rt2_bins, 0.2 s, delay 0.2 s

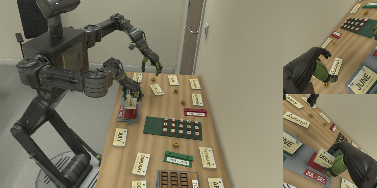R 377 101 87, 1 -2 -100, 94 33 1, 51, tips 14 9 124, 24 75 125, 6 75 125, -10 43 56, -22 42 51. L 394 322 145, -1 0 -100, -100 1 1, 73, tips 15 -3 124, 24 -91 126, 6 -90 125, -10 -40 66, -22 -39 60. Base. Camera 830 -966 880, -30 78 -55, 93 37 3

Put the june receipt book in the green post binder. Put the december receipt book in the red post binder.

0 128 128 109 128 128 128 159 128 128 128 128 128 128 128 128 128 128 128 128 128 128 128 128 128 128 128 128 128 61 128 128 128 128 128 128 128 128 128 128 128 128 128 128 128 128 128 128
